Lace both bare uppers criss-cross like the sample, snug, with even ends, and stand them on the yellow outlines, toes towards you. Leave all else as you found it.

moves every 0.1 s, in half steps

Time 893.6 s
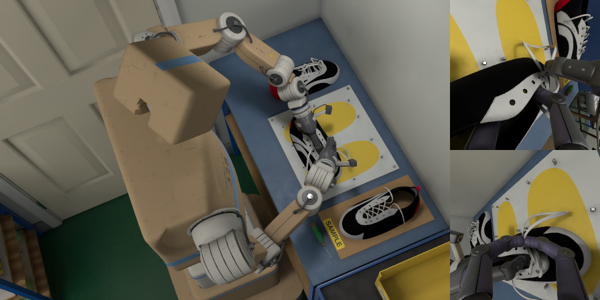C565 R535900426526569567510567427000t500493630i500505631e477851335 L526907429538572442508435424000t500507648i500493648e458820486

Lt500483491i500524487
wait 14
Rt500505497i500493496
Rt500499498i500500498
Rt500493500i500507500
Rt500492500i500510500
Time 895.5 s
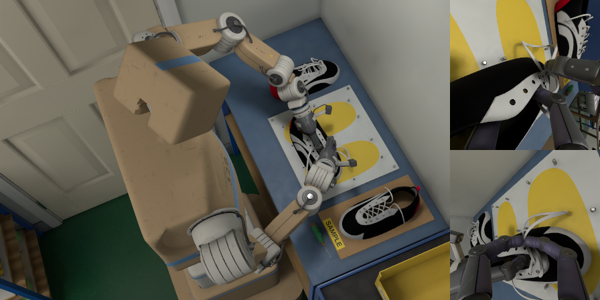C565 R535900426526569567510567427003t500489630i500508630e477851335 L526907429538572442508435424000t500506647i500494648e458820486

Rt500493500i500510500
Ri500506500
Rt500499500i500502500
hold
R499496497
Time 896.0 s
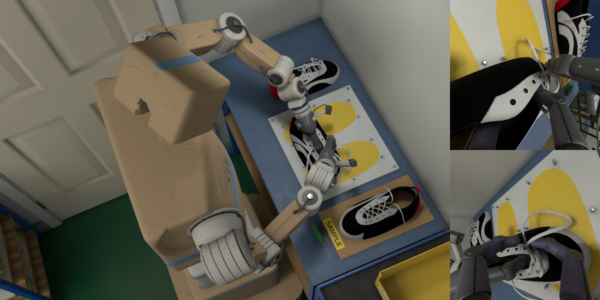C565 R535900426526569567510567427015t500484630i500515631e477851335 L526907429538572442508435424000t500506647i500494648e458820486

R500492496
R501486491
R500480481
R499476471500492488500
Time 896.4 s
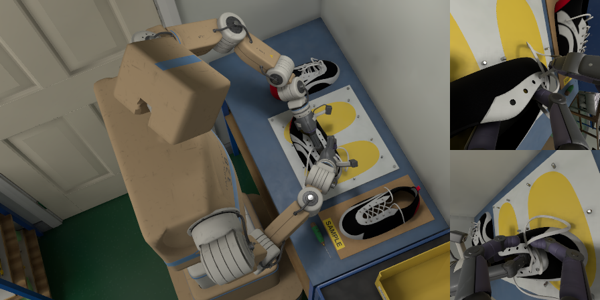C565 R536898425526569567510567427015t500484630i500515631e476851334 L526907429538572442508435424000t500506647i500494648e458820486

R499470460499478471500
R499474452498466454500t500490500i500510500
R497482451497458444500
R498500454497452435500
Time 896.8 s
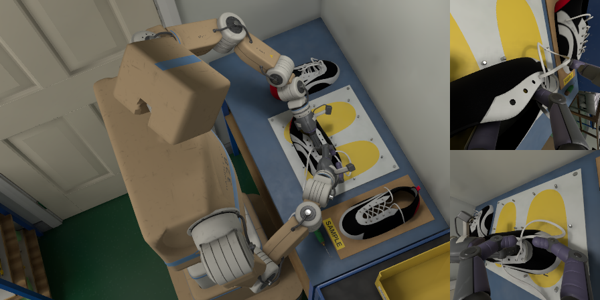C565 R535893416531563571543558431028t500477630i500521631e476854321 L526907429538572442508435424000t500506647i500494648e458820486

R499520464498450431500
R498538468499448429500
R498544476498452433500
R500540488500464451500
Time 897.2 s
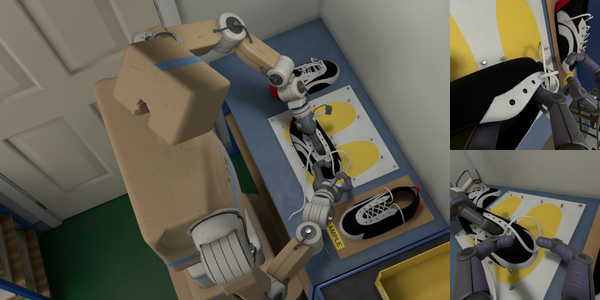C565 R535899410531550581585524453035t500474630i500525631e480853309 L526907429538572442508435424000t500506647i500494648e458820486

R499532502501480472500
R500520512500492488500
R498510515
R500504512
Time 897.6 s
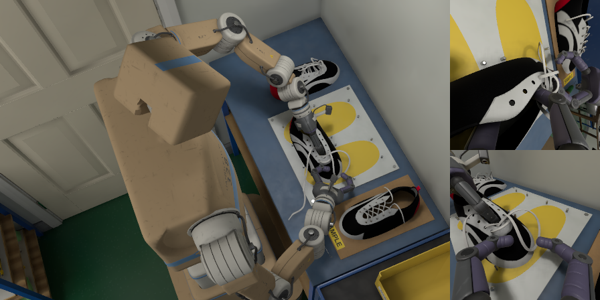C565 R535905412529546584591512461035t500474630i500525631e483853311 L526907429538572442508435424000t500506647i500494648e458820486

R499500506500500500500
R497498501
hold
hold
R498498499
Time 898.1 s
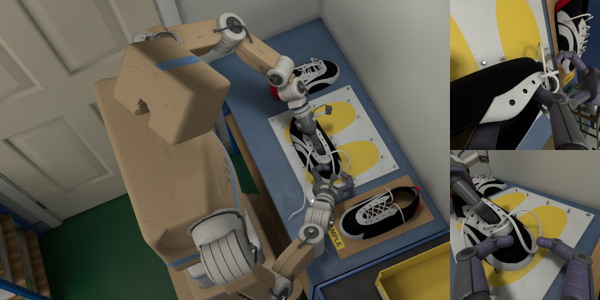C565 R535905413529546584591512461035t500474630i500525631e483853312 L526907429538572442508435424000t500506647i500494648e458820486

R498500499
R498500499
R498500499
R498500499
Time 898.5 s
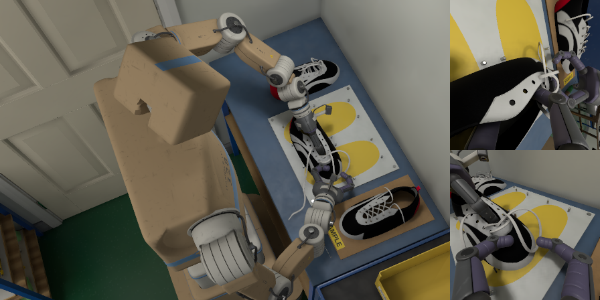C565 R535906413529546584591512461035t500474630i500525631e483853312 L526907429538572442508435424000t500506647i500494648e458820486

hold
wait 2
R498500499
hold
hold
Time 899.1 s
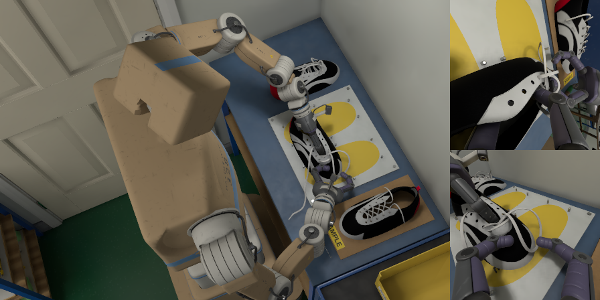C565 R535906413529546584591512461034t500474630i500525631e483853312 L526907429538572442508435424000t500506647i500494648e458820486

hold
R498500499
hold
hold
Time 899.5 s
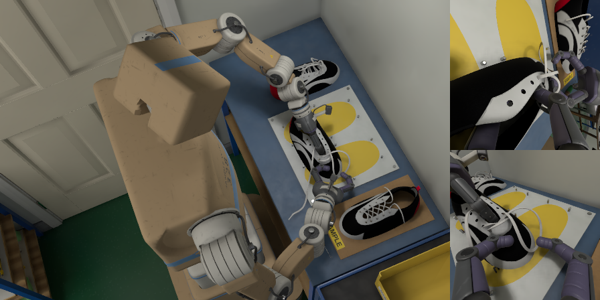C565 R535906413529546584591513461034t500474630i500525631e483853312 L526907429538572442508435424000t500506647i500494648e458820486

Rt500501500
hold
hold
hold
R498500499t500499500
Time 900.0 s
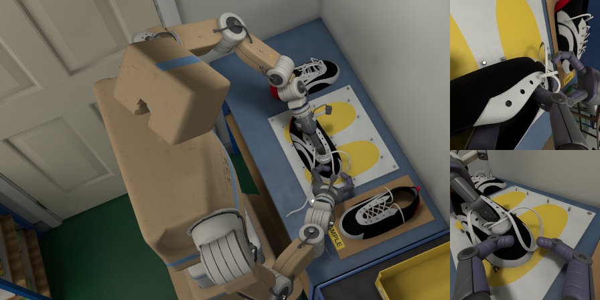C565 R535906413529546584591512461034t500475630i500525631e483853312 L526907429538572442508435424000t500506647i500494648e458820486

hold
hold
R498502499
hold
R498502499t500500501
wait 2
Rt500499502 L495496504500502507500
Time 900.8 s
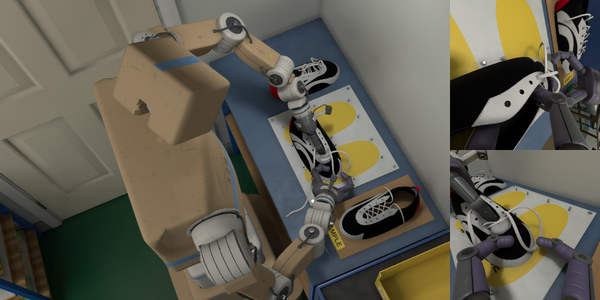C565 R535906413529546584591513461034t500475629i500525631e483852312 L525907429538573442509435424000t500506647i500494648e458820486

R499504497 L490492508501502514500
L489486510497498517500
R498502499 L490482508496494514500
L490476505493490507500
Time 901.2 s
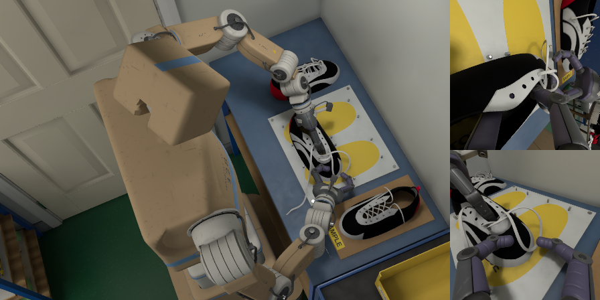C565 R535906412529546584591513461034t500474630i500525631e483852312 L524905431531575442517435426000t500506647i500494648e459818486

L491470504493486503500
L493466500492486505500
L495464497494490510500
L501462491498496515500
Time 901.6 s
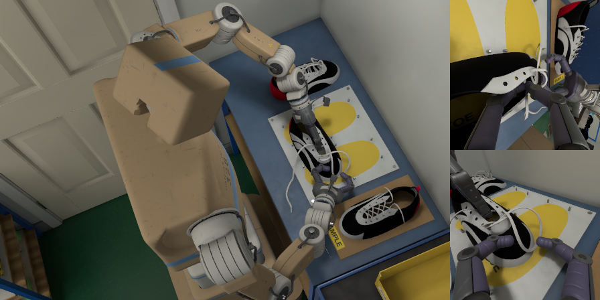C565 R535906413529546584591513461034t500475630i500525631e483852312 L523898431532574441527433430000t500506647i500494648e456816491

L506460487501498522500
L507462481497496524500
L508462479492486525500
L511464478477470526500
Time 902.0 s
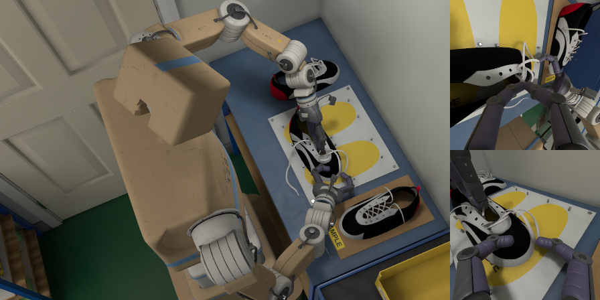C565 R535906412529546584591513462034t500474630i500525631e483852312 L524892428524577441539437433000t500506647i500494648e462811489

L513466475464452527500
L513470475453442530500
L515470472448442531500
L516470470445448537500
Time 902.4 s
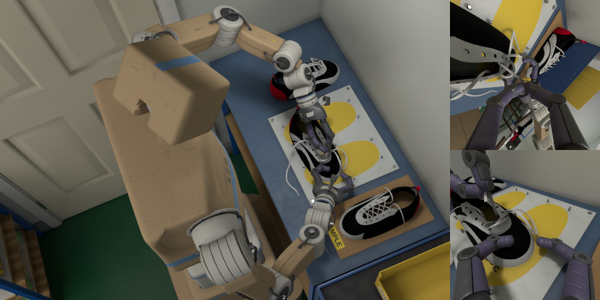C565 R535906412529546584591513461034t500475630i500525631e483852312 L528885422534562429575436480000t500506647i500494648e457817490

L519470465442454542500
L520470463441458546500i500522488
L517472464439460550500
Rt500499502 L517470464438464556500
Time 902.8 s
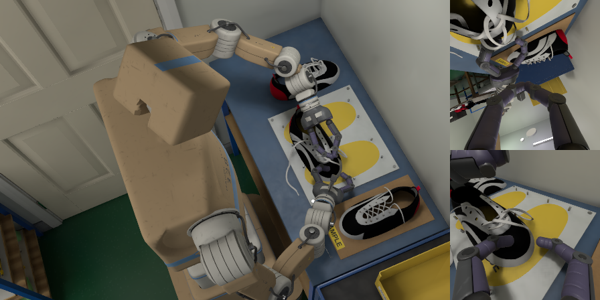C565 R535906412529546584591513461034t500475630i500525631e483852312 L532879414539542418591468527000t500505647i500495647e454825485

L518468462441468555500
L523456455459478540500
Rt500498501 L524442449479488520500
L530422439t500497499i500505498
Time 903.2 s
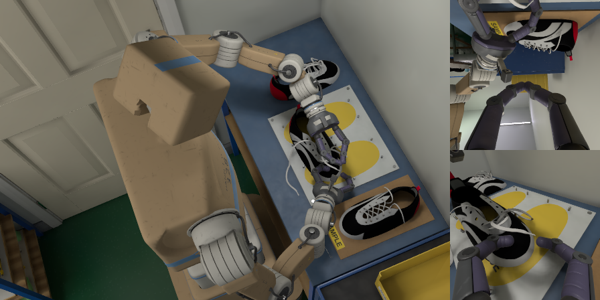C565 R535906412529546584591513461034t500474630i500525631e483852312 L537869404541530414590500543000t500505647i500495648e456829478

L532410433
L527418441t500497498
L518436455t500497499i500504498
L510462476t500498499
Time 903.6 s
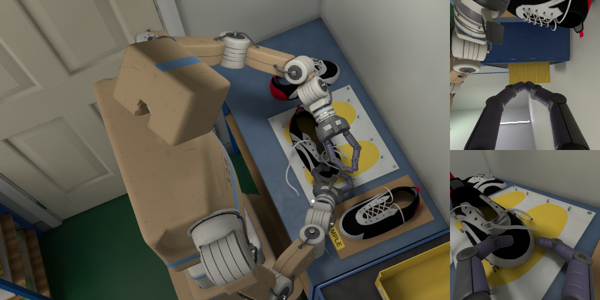C565 R536906412529546584591513461035t500474630i500525631e483852312 L542854393541530414590500543000t500506647i500493648e462826475

hold
Rt500500501 Lt500497498
hold
Li500505498
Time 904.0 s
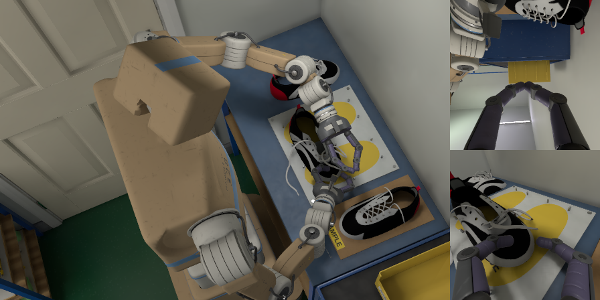C565 R535906412529546584591513461034t500474630i500525631e483852312 L543853393541530414590500543000t500506646i500493648e462825474

Lt500496498i500506497
hold
hold
Li500506497
L496498502
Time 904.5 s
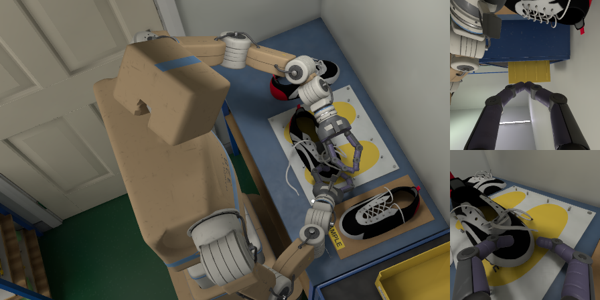C565 R535906412529546584591513461034t500474630i500525631e483852312 L543853393541530414590500543000t500506646i500494647e462825474

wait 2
Lt500497498
hold
L493510507505496508500t500499498i500503498
L486532522514488523500t500506499i500495499
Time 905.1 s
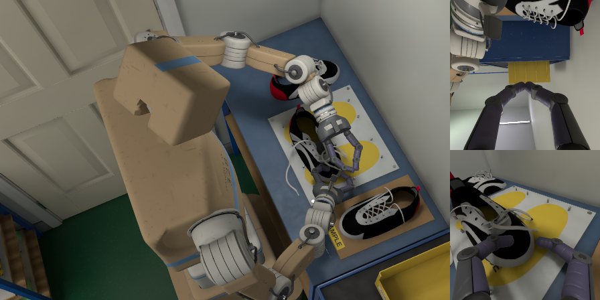C565 R535906412529546584591513461034t500474630i500525631e483852312 L542854394541532415590501544000t500507646i500494647e462825475

L478558540523480540500t500513500i500487500
L472578553530474554500t500515501i500484501
L471592562535470561500t500510501i500488501
L472598565539468566500t500504500i500494500
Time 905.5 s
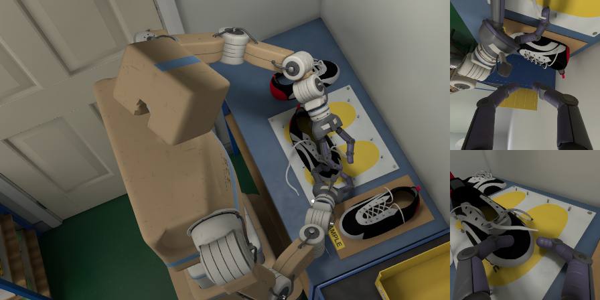C565 R535906412529546584591513461034t500475630i500525631e483852312 L538870404539561431577519560025t500521646i500480647e462823477

L473594563539470563500i500499500
L475582553534474556500
L480564540527480544500t500499500
L487536525518486528500
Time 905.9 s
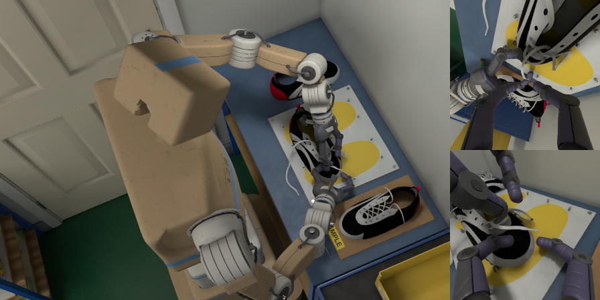C565 R535906412529546584591513461034t500474630i500525631e483852312 L533889416520587455554529579026t500522646i500479647e471817469

L493516512511492513500i500501499
Lt500499500
Li500501500
L497496501
hold
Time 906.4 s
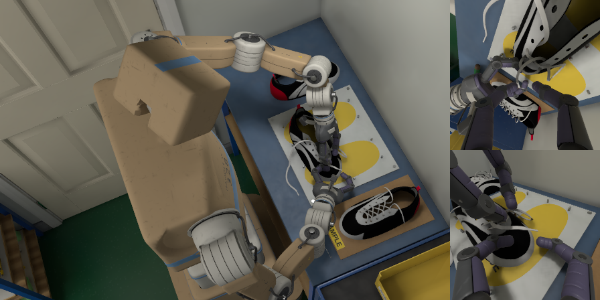C565 R535906412529546584591513461034t500474630i500525631e483852312 L532892418516590459549528582024t500520646i500480647e473816466

hold
hold
L500496481502492508500
L505498465503484514500
L505508465503486511500
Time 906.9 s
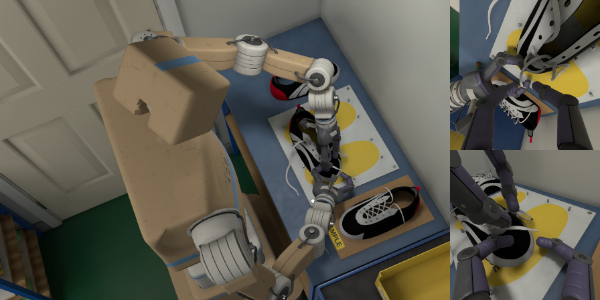C565 R535906412529546584591513461034t500474630i500525631e483852312 L533892415514591461543530585024t500520646i500480647e475814461

L502520478
L499516490
hold
hold
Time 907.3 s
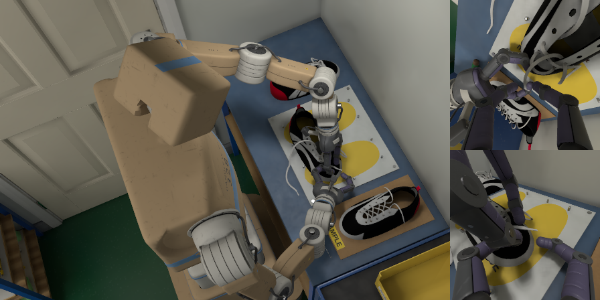C565 R536906412529546584591513461034t500475630i500525631e483852312 L534895412513592462541530586024t500520646i500480647e476814455

Lt500496500i500505500
hold
L496498500t500496500i500505500
Lt500496500i500506500
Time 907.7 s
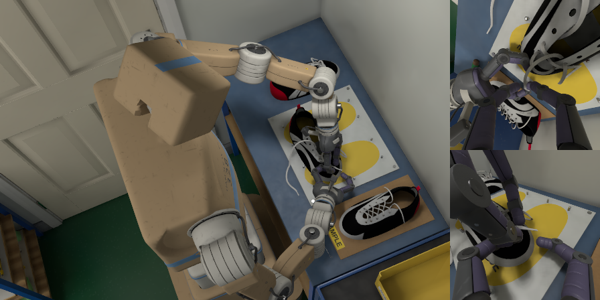C565 R536906412529546584591513461034t500475630i500525631e483852312 L533895412513592462540530586015t500516646i500485647e476814455

L497498501t500496500i500505500
L497498501t500496500i500506500
Lt500496500i500506499
Lt500496500i500506499
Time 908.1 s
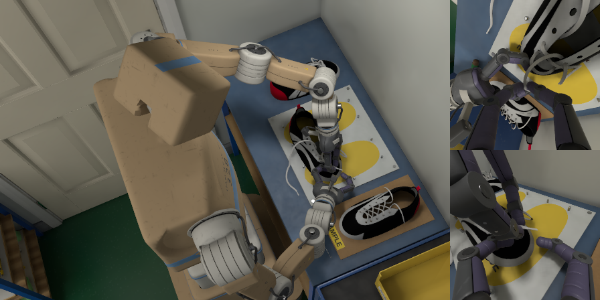C565 R536906412529546584591513461034t500475630i500525631e483852312 L534895412513592462541530586003t500511646i500492647e476814455

Lt500496500i500505500
Lt500496500i500505500
Lt500495500i500505500
Lt500494499i500507499
Rt500499501 Lt500495499i500504499
Lt500489495i500515493
Lt500481490i500527485
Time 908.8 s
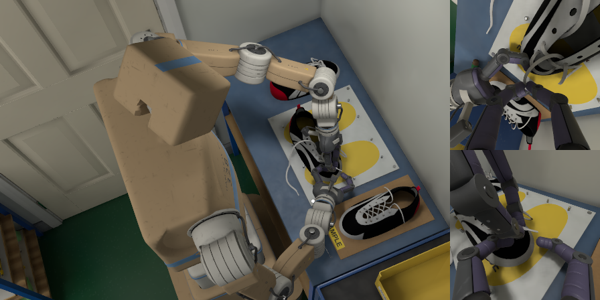C565 R536906412529546584591513461034t500475630i500525631e483852312 L534895412513592462541530586000t500509647i500494648e476814455

Lt500475486i500535477
R497502501 Li500532479
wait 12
Rt500498502
L495496501
hold
hold
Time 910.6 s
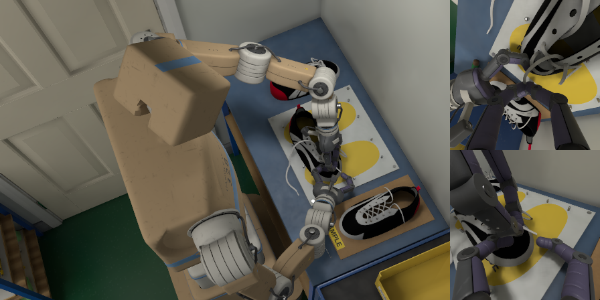C565 R536906412529546584591513461034t500474630i500525631e483852312 L533895412513592462541530586000t500507646i500496647e476814456

Rt500499501
hold
L497494501498502499500
L497484501493512489500
L496472502487524476500
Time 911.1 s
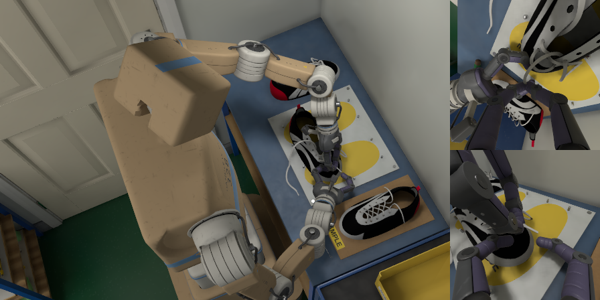C565 R536906412529546584591513461035t500474630i500525631e483852312 L533893412515590459547531583000t500507646i500496647e475815458

L496460500480532464500
L498452499475534457500
L501446494474534451500
L503444488471532447500
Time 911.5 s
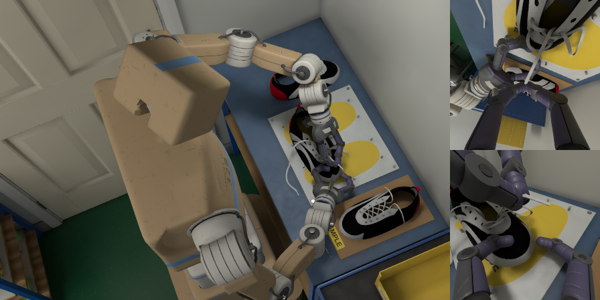C565 R536906412529546584591513461034t500475630i500525631e483852312 L534883410528574439573524564000t500507646i500496647e467821473

L506440483471530447500
L509438482472526450500
L513434475475520457500
L515432467475514464500
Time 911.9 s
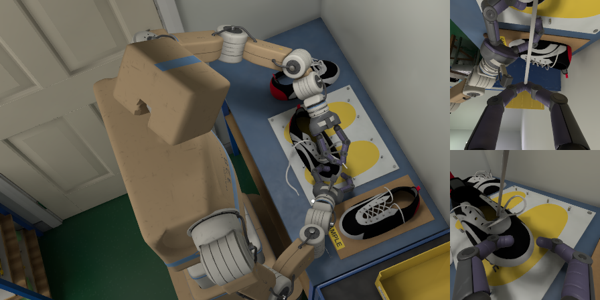C565 R535906412529546584591513461034t500475630i500525631e483852312 L537870405537550422588508547000t500507646i500496647e460824479

L518430459477510472500
L519432458479506478500
L518440462483502482500
L513454468488500488500
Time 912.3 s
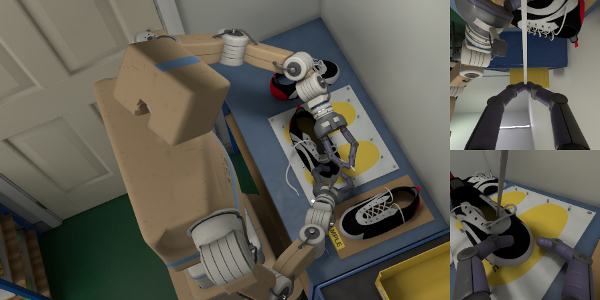C565 R536906412529546584591513461034t500475630i500525631e483852312 L541857397540533415590501543000t500507646i500496647e461825477

L507472481493500493500
L502486492
hold
hold
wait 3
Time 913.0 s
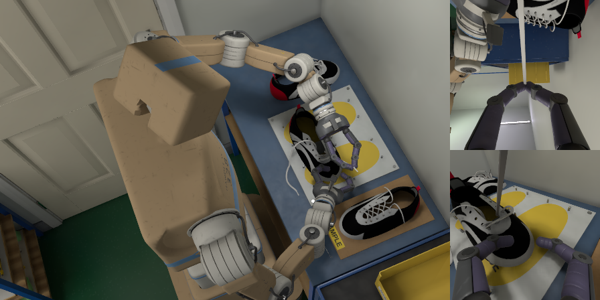C565 R536906412529546584591513461034t500475630i500525631e483852312 L542855396541530414590500543000t500507646i500496647e461825476

L498500499
Rt500498502
hold
hold
L498496499
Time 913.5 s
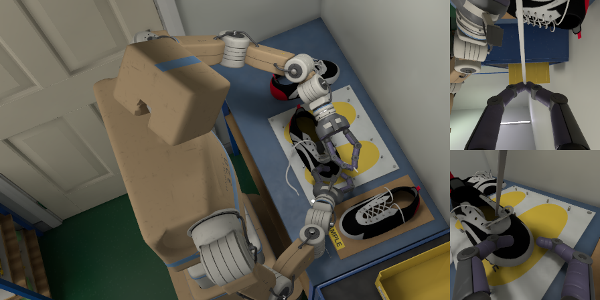C565 R536906412529546584591513461034t500474630i500525631e483852312 L542855395541530414590500543000t500507646i500496647e461825475

L499492497
L499490495
Rt500498501 L499488495
L499490495
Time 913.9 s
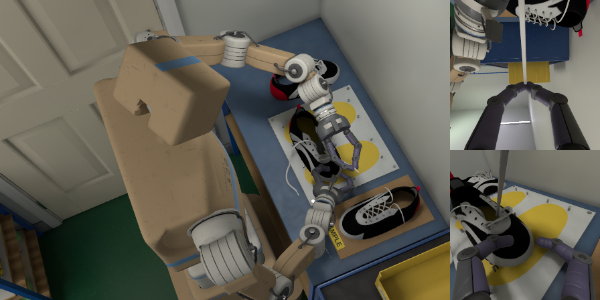C565 R536906412529546584591513461034t500474630i500525631e483852312 L542854395541530414590500543000t500507646i500496647e462825475

L500490496
L501490494
L501490494
L499490495
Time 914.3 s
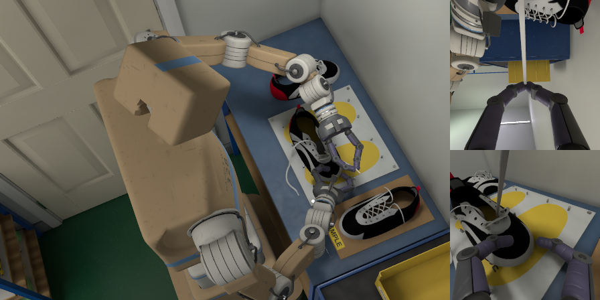C565 R536906412529546584591513461035t500474630i500525631e483852312 L543852393541530414590500543000t500507646i500496647e463824474

L499488495
Rt500499502 L500488496
L501490494
L500490493
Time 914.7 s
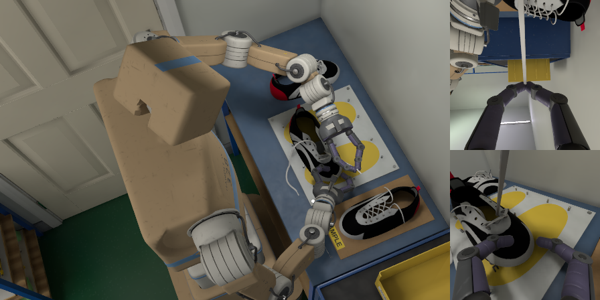C565 R536906412529546584591513461034t500474630i500525631e483852312 L543851392541530414590500543000t500507646i500496647e463824474

L499490495
L500488496
L500490496
L500490493
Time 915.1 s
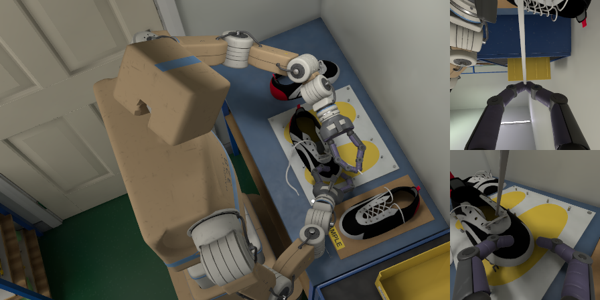C565 R536906412529546584591513461034t500474630i500525631e483852312 L544849391541530414590500543000t500507646i500496647e464823473

Rt500499501 L499490495
L500490496
L500490496
L500490496
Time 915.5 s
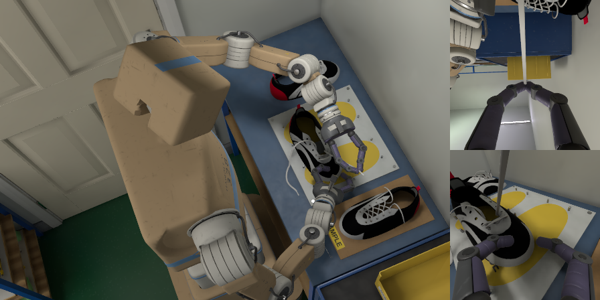C565 R536906412529546584591513461034t500475630i500525631e483852312 L544848390541530414590500543000t500507646i500496647e465823473

L499490495
L499490495
L501488494
Rt500498501 L501488494
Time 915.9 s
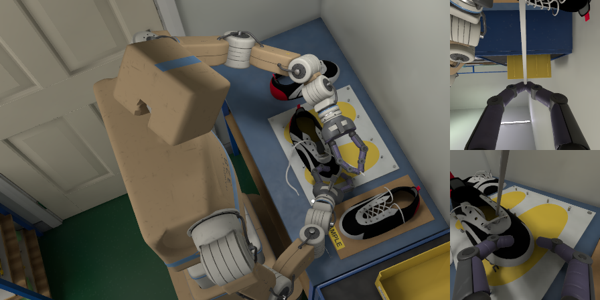C565 R535906412529546584591513461034t500475630i500525631e483852312 L545846389541530414590500543000t500507646i500496647e466822472

L500488493
L499488495
L500488496
Rt500499501 L501490494
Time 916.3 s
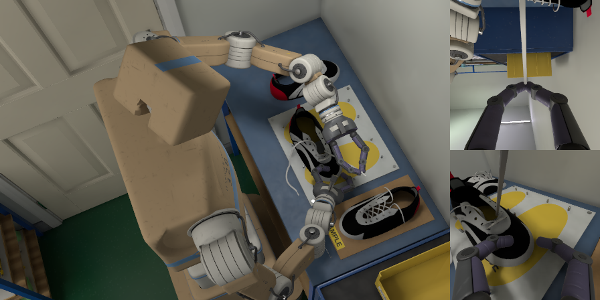C565 R536906412529546584591513461035t500474630i500525631e483852312 L545844388541530414590500543000t500507646i500496647e466822472

L501490494
L500490493
L497498501
hold
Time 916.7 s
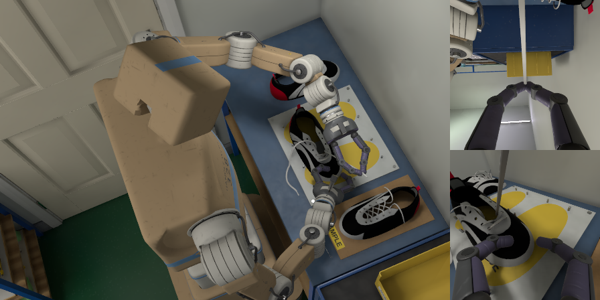C565 R536906412529546584591513461034t500474630i500525631e483852312 L546844387541530414590500543000t500507646i500496647e467821471

hold
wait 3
L496500502
L495502504
hold
